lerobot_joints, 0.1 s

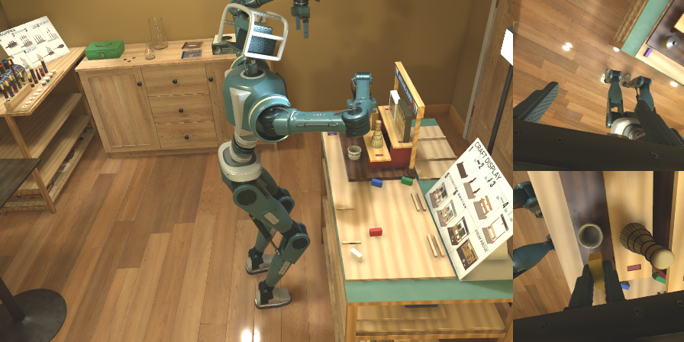R joints 102 41 -94 108 -80 91 -12, 427 -151 1017, 0 -1 -100, 98 -20 0, 15. L joints -2 132 32 96 138 -106 27, 332 334 1274, 0 0 -100, 0 -100 0, 110. Torso joints 390. Base. Camera -252 -1645 2014, 12 80 -59, 97 -21 -9
{"right_j1.pos": 102.5, "right_j2.pos": 41.2, "right_j3.pos": -94.4, "right_j4.pos": 108.3, "right_j5.pos": -80.0, "right_j6.pos": 91.0, "right_j7.pos": -11.7, "right_grip.pos": 14, "left_j1.pos": -1.7, "left_j2.pos": 132.5, "left_j3.pos": 31.7, "left_j4.pos": 96.4, "left_j5.pos": 137.8, "left_j6.pos": -106.5, "left_j7.pos": 27.0, "left_grip.pos": 100, "t1.pos": 390.4, "forward.pos": 0.0, "left.pos": 0.0, "turn_left.pos": 0.0}

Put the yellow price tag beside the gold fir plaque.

{"right_j1.pos": 100.0, "right_j2.pos": 32.3, "right_j3.pos": -94.9, "right_j4.pos": 97.8, "right_j5.pos": -81.9, "right_j6.pos": 89.4, "right_j7.pos": -12.4, "right_grip.pos": 9, "left_j1.pos": -1.7, "left_j2.pos": 132.5, "left_j3.pos": 31.7, "left_j4.pos": 96.4, "left_j5.pos": 137.8, "left_j6.pos": -106.5, "left_j7.pos": 27.0, "left_grip.pos": 100, "t1.pos": 390.4, "forward.pos": 0.2, "left.pos": 0.1, "turn_left.pos": 0.0}
